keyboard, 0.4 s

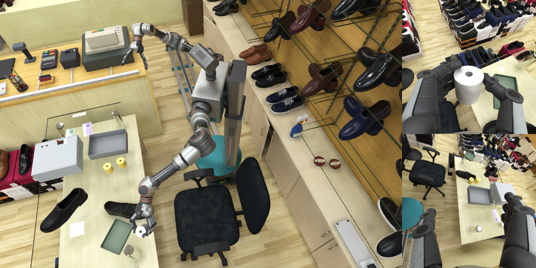R -481 1064 1335, -13 58 -80, -90 -41 -15, 126, tips 0 -75 145, 23 74 147, 0 74 147, -23 74 147. L -349 1268 337, -18 61 -77, -97 0 23, 45, tips 0 32 144, 23 -22 145, 0 -31 147, -23 -31 147. Base. Camera 1631, -4 81 58, 100 5 0

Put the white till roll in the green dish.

L> x14 B 0 0 -3.8
